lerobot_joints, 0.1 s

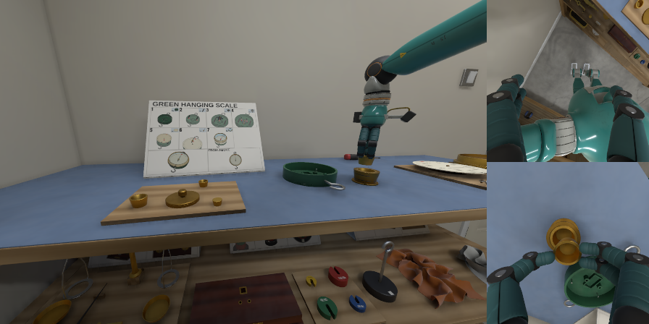R joints 108 127 -105 93 -73 75 65, 301 -648 79, 0 0 -100, -17 99 0, 32, tips 0 -27 129, 12 23 131, -12 23 131. L joints 153 84 -74 112 -40 114 -16, 302 217 398, 0 0 -100, 0 -100 0, 126, tips 0 75 145, 12 -74 147, -12 -74 147. Torso joints 413. Base. Head -40 13. Camera 171 -60 175, 75 -63 -22, -64 -77 0
{"right_j1.pos": 108.0, "right_j2.pos": 127.3, "right_j3.pos": -105.3, "right_j4.pos": 93.0, "right_j5.pos": -73.2, "right_j6.pos": 74.6, "right_j7.pos": 64.6, "right_grip.pos": 26, "right_thumb_x.pos": 0.0, "right_thumb_y.pos": -26.5, "right_thumb_z.pos": 129.4, "right_index_x.pos": 11.5, "right_index_y.pos": 23.1, "right_index_z.pos": 130.6, "right_middle_x.pos": -11.5, "right_middle_y.pos": 22.8, "right_middle_z.pos": 130.5, "left_j1.pos": 153.4, "left_j2.pos": 84.4, "left_j3.pos": -74.0, "left_j4.pos": 112.4, "left_j5.pos": -39.8, "left_j6.pos": 114.2, "left_j7.pos": -16.0, "left_grip.pos": 100, "left_thumb_x.pos": 0.0, "left_thumb_y.pos": 75.1, "left_thumb_z.pos": 145.4, "left_index_x.pos": 11.5, "left_index_y.pos": -74.1, "left_index_z.pos": 146.5, "left_middle_x.pos": -11.5, "left_middle_y.pos": -74.1, "left_middle_z.pos": 146.5, "t1.pos": 412.8, "forward.pos": 0.0, "left.pos": 0.0, "turn_left.pos": 0.0, "pan.pos": -40.0, "tilt.pos": 13.0}

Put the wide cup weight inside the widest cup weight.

{"right_j1.pos": 107.2, "right_j2.pos": 126.9, "right_j3.pos": -106.9, "right_j4.pos": 91.8, "right_j5.pos": -72.8, "right_j6.pos": 72.5, "right_j7.pos": 63.0, "right_grip.pos": 14, "right_thumb_x.pos": 0.0, "right_thumb_y.pos": -19.6, "right_thumb_z.pos": 126.2, "right_index_x.pos": 11.5, "right_index_y.pos": 17.2, "right_index_z.pos": 128.4, "right_middle_x.pos": -11.5, "right_middle_y.pos": 17.0, "right_middle_z.pos": 128.3, "left_j1.pos": 153.4, "left_j2.pos": 84.5, "left_j3.pos": -74.1, "left_j4.pos": 112.5, "left_j5.pos": -39.8, "left_j6.pos": 114.2, "left_j7.pos": -16.0, "left_grip.pos": 100, "left_thumb_x.pos": 0.0, "left_thumb_y.pos": 75.1, "left_thumb_z.pos": 145.4, "left_index_x.pos": 11.5, "left_index_y.pos": -74.1, "left_index_z.pos": 146.5, "left_middle_x.pos": -11.5, "left_middle_y.pos": -74.1, "left_middle_z.pos": 146.5, "t1.pos": 412.8, "forward.pos": 0.0, "left.pos": 0.0, "turn_left.pos": 0.0, "pan.pos": -39.8, "tilt.pos": 13.0}
